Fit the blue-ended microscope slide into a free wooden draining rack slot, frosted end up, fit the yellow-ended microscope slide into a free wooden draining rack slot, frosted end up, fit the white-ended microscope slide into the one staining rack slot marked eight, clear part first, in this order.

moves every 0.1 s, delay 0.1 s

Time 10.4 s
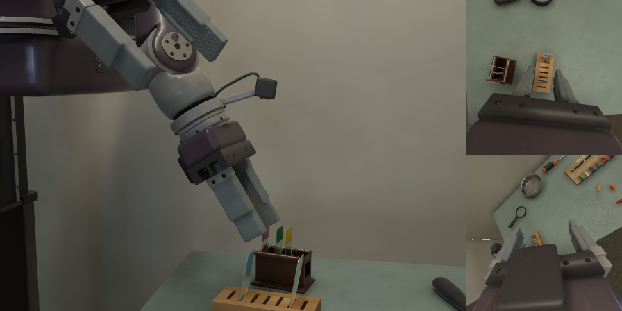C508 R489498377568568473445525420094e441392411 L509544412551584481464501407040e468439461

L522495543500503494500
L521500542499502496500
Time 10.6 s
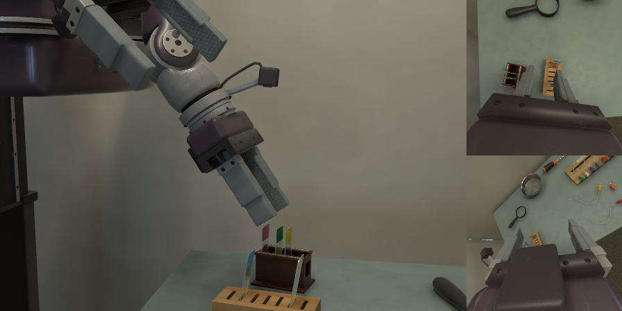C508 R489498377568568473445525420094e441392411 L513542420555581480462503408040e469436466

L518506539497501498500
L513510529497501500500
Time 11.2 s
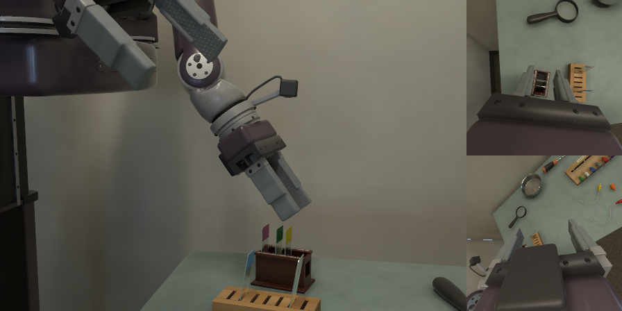C508 R489498377568568473445525420094e441392410 L521546437556579475459500409040e474439478

hold
hold
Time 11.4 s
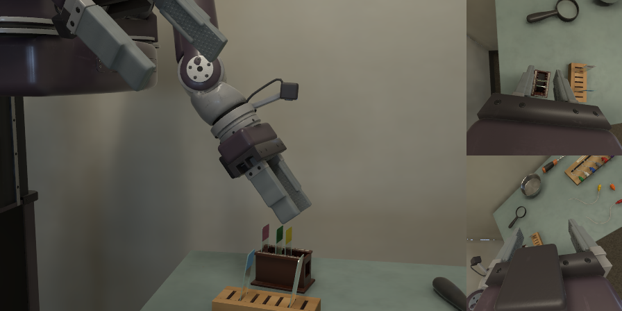C508 R489498377568568473445525420094e441392410 L521547437556579475458500409040e474440478

hold
hold
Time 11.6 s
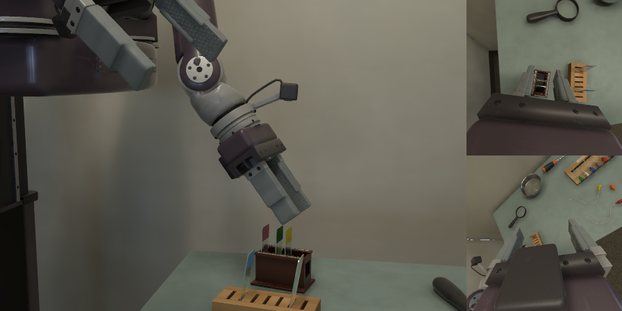C508 R489498377568568473445525420094e441392411 L521547437556579475458500409040e474440478

L500506501
L499512502
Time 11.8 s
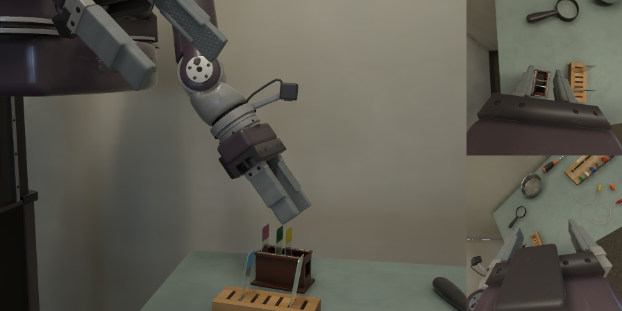C508 R489498377568568473445525420094e441392411 L521547436556579474458500409040e474440478

L499514502
L499512501
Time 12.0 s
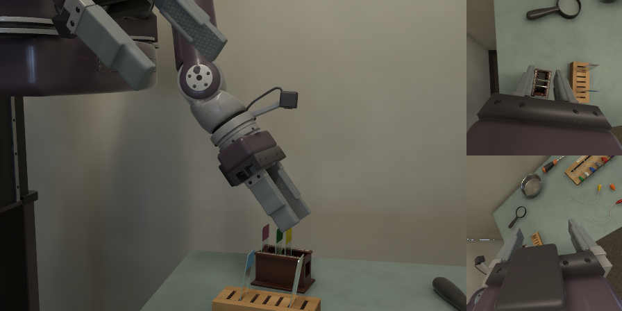C508 R489498377568568473445525420094e441392411 L521550437556579475459500409040e474442477

L499508502
L499503502
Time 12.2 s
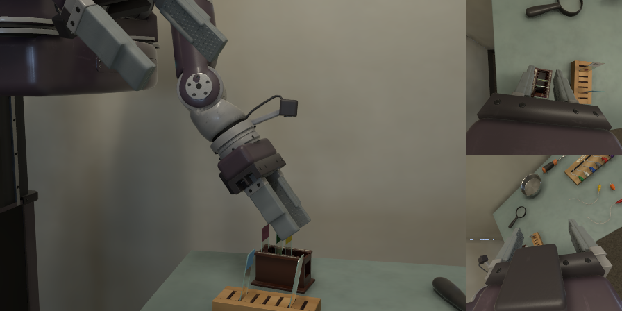C508 R489498377568568473445524420094e441392411 L521553437556579475459500409040e475444477

hold
hold
hold
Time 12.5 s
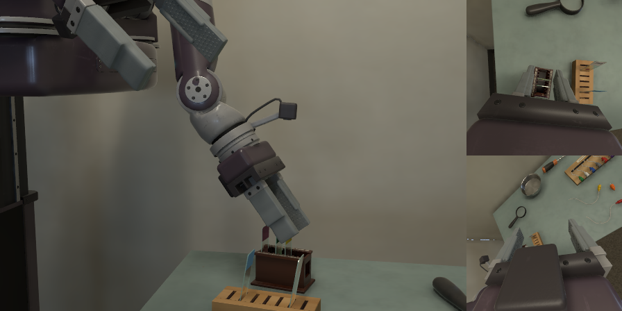C508 R489498377568568473445525420094e441392411 L521553437556579475459500409040e475445477

L500499501500501500495
hold
hold
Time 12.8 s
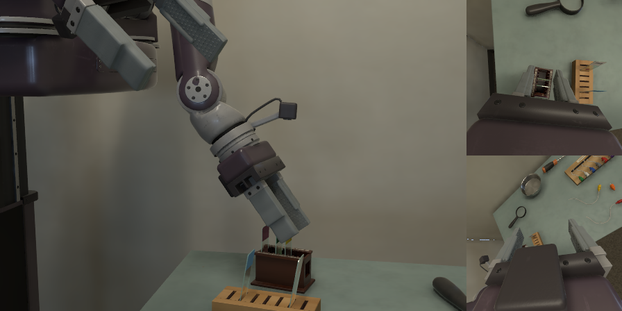C508 R489498377568568473445525420094e441392411 L521553437556579474458500409040e475445477

L500499501500500500495
hold
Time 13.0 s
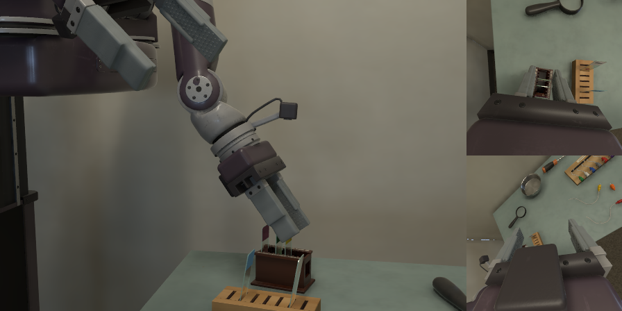C508 R489498377568568473445525420094e441392411 L521553437556579474458500409035e475445477

L499499501500500500495
hold
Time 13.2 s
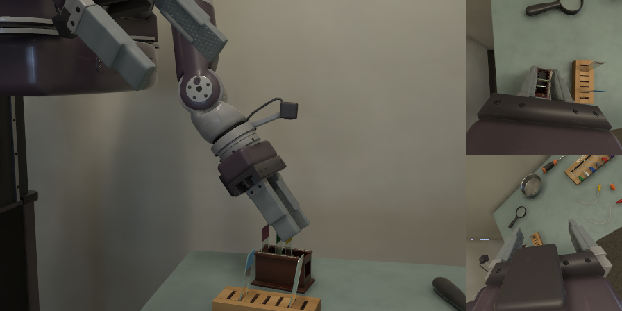C508 R489498377568568473445525420094e441392411 L521553437556579474458500409030e475445477

L499499501499500500495
hold
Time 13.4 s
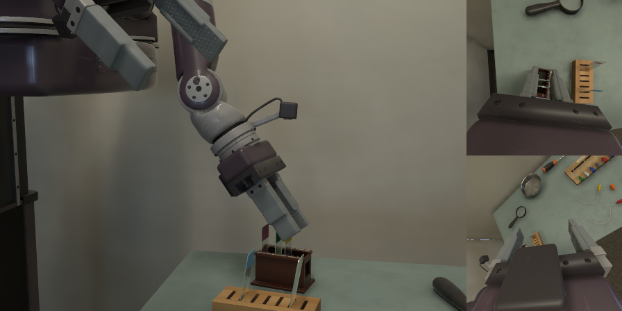C508 R489498377568568473445525420094e441392411 L521553437556579474458500409026e475445477

L500500501
L500497501
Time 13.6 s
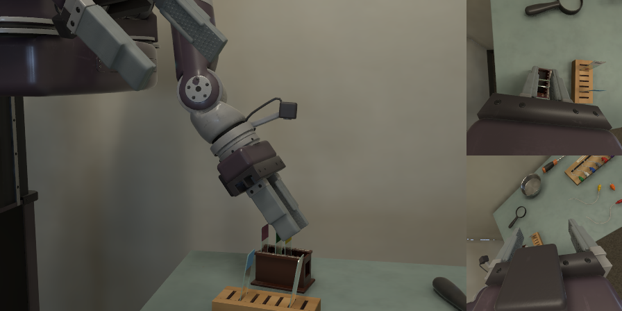C508 R489498377568568473445525420094e441392411 L521553437556579474458500409025e475445477

L500492501
L500487501
